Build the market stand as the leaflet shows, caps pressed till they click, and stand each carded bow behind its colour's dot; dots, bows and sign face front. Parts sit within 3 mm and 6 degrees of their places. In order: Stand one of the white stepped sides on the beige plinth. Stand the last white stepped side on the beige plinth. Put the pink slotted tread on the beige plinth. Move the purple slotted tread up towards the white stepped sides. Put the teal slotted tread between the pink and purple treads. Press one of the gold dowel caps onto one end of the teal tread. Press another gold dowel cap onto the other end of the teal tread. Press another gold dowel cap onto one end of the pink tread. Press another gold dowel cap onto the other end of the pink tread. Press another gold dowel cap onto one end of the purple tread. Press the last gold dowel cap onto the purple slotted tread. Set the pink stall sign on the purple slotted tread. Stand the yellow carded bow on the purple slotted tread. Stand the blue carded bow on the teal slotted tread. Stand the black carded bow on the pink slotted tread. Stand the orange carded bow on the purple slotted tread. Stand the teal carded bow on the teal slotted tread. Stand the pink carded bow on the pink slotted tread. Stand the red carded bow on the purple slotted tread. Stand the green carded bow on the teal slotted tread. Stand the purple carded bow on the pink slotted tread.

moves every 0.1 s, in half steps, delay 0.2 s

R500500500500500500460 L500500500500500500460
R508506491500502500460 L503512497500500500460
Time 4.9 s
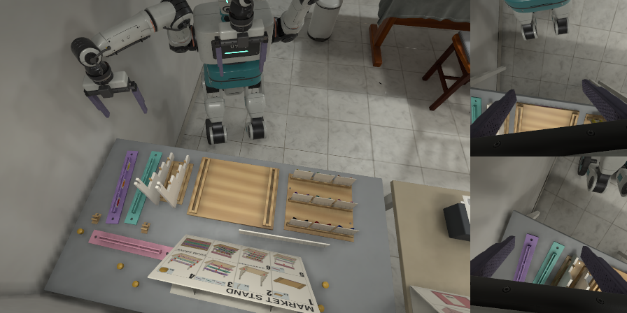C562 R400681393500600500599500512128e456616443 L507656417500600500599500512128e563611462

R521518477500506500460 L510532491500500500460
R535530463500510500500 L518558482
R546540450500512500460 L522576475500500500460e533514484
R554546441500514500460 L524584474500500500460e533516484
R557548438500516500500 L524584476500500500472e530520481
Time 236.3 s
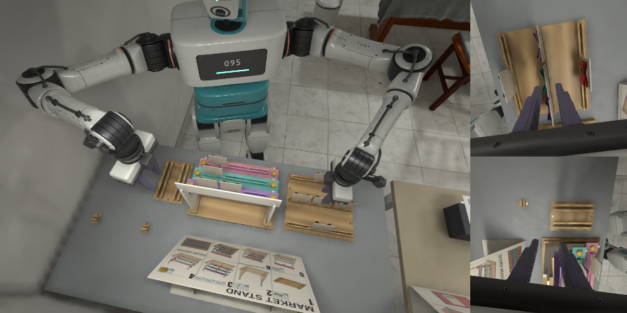C562 R441668319499600501532500595040e381614361 L580707318500600500482500402028e617617379

L500500500
hold
L500504500
L498520501
L496536501
L498540499
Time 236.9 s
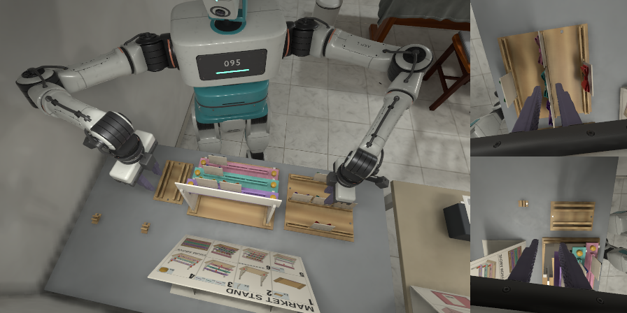C562 R441668319499600501532500595040e381614361 L581708318500600500482500402028e618618379

L500534500
L500518500
hold
hold
L500500500500500500472
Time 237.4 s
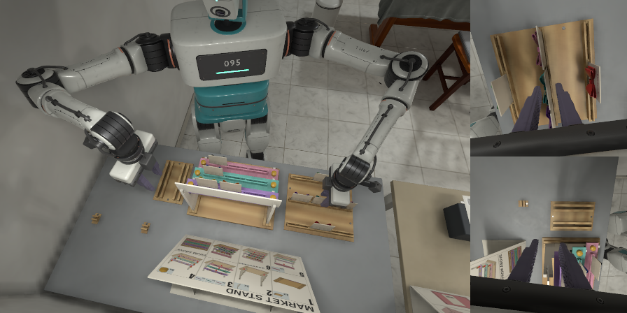C562 R441668319499600501532500595040e381614361 L581716318500600500482500402028e617622378

hold
hold
hold
L500494500
L500474500
L500450500
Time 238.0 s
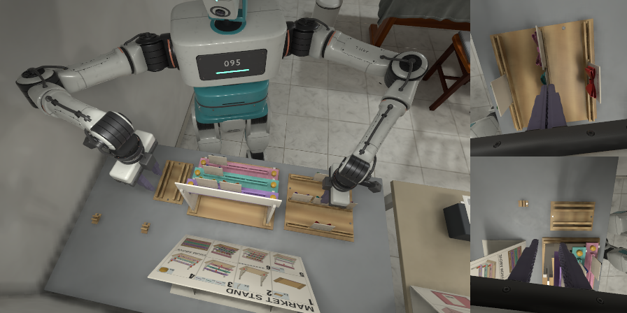C562 R441668319499600501532500595040e381614361 L581716318500600500482500402001e617622378

L500426500e503466512
L496410501e502458514
L483408505e499462511
L465416508e492464502
L439436513e482468488
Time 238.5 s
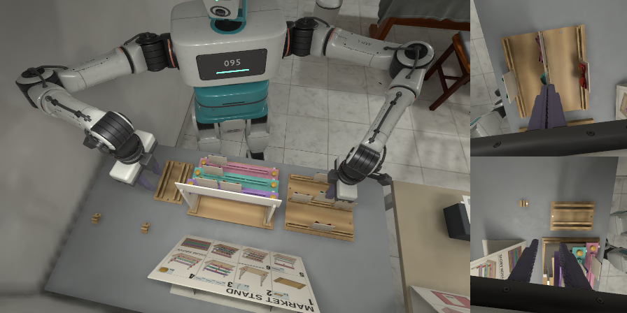C562 R441668319499600501532500595040e381614361 L580700318500600500482500402001e618615381

L418456517e473472477
L406470520e467474472
L402476522e459476466
L402478522e455476465
L402478522e450476464
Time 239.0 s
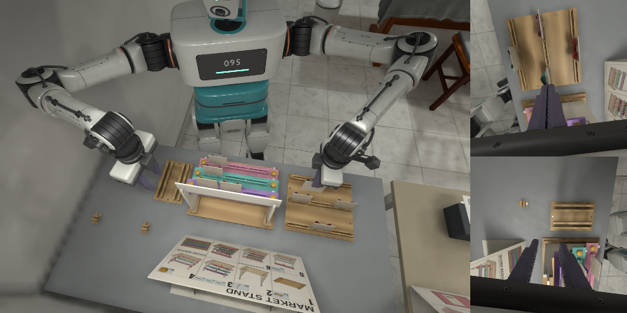C562 R441668319499600501532500595040e381614361 L562684322501600500482500402001e613607377

L400480522e446478465
L400480520e440478465
L402478520e437478468
L402476520e434478471
L402478522e428480473
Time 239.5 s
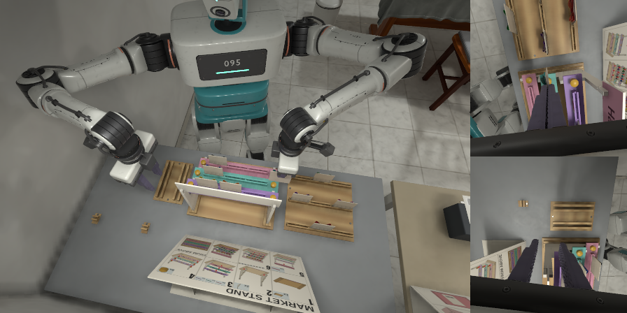C562 R441668319499600501532500595040e381614361 L535678328501600500482500402001e598600367

L404482521
L410492519
L424510517
L449538510
L471558506e473518485
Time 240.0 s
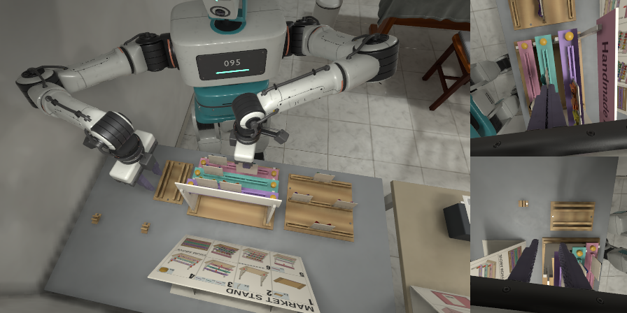C562 R441668319499600501532500595040e381614361 L508673334501600500482500402001e577595359

L488554503
L498540501
L500522500
hold
hold
